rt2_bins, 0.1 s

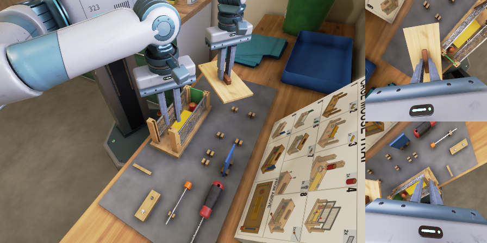R 587 -85 967, -1 1 -100, -34 -94 0, 21. L 533 181 951, 0 0 -100, -36 -93 0, 15. Base. Camera 904 -269 1362, -55 38 -75, 63 78 -7

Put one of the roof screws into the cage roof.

0 139 109 125 128 128 109 214 125 104 128 129 128 97 255 128 128 128
